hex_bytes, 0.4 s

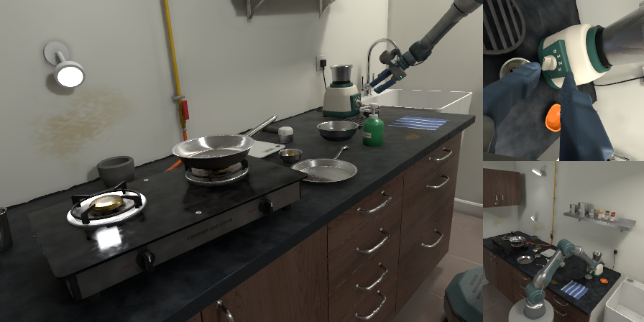R 634 276 1806, -73 60 32, -9 -56 83, 36. Base. Camera 435, -3 32 95, 100 9 0

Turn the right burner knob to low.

9D56B474E7858166759A9800800800
